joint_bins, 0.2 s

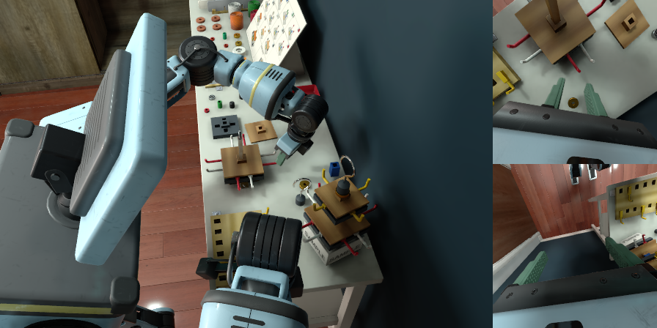R joints 154 44 -95 112 -55 100 -110, 388 -189 1182, 0 0 -100, 0 100 0, 110. L joints 130 43 -116 85 100 -94 -9, 523 343 949, -22 23 -95, 74 67 -1, 38. Torso joints 424. Base. Camera 342 -451 1837, 6 66 -75, 99 -13 -3

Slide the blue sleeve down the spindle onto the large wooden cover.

127 128 127 128 127 127 128 255 125 125 130 110 135 141 139 89 129 128 128 128
